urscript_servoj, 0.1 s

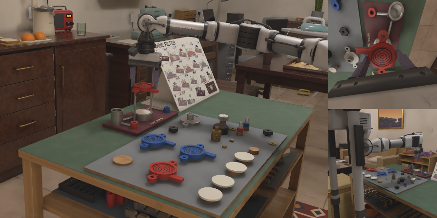R joints 21 93 -87 55 -89 94 -71, 905 76 142, 0 0 -100, 96 27 0, 75. Torso joints 598. Base. Camera 153 1233 497, 47 -83 -31, -86 -51 6
servoj([0.3680, 1.6242, -1.5211, 0.9633, -1.5560, 1.6434, -1.2431])
rq_move(81)
set_torso([0.598])
set_base([0.000, 0.000, 0.0000])

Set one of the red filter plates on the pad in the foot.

servoj([0.3725, 1.6008, -1.5337, 0.9734, -1.5678, 1.6187, -1.2387])
rq_move(90)
